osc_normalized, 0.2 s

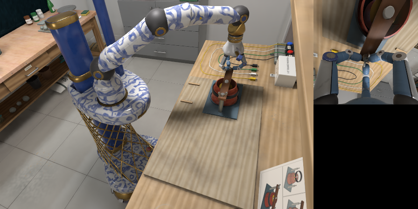R 466 428 971, 0 -1 -100, -97 -23 1, 21, tips 0 -19 130, 14 8 129, -18 11 131. Base. Camera 814 -357 1572, -54 46 -70, 73 68 -12

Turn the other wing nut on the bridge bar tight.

[-0.004, -0.001, 0.002, -0.002, 0.000, -0.409, 0.92, 0.000, 0.025, -0.008, -0.022, -0.011, -0.009, 0.028, -0.015, -0.018, 0.000, 0.000, 0.000]
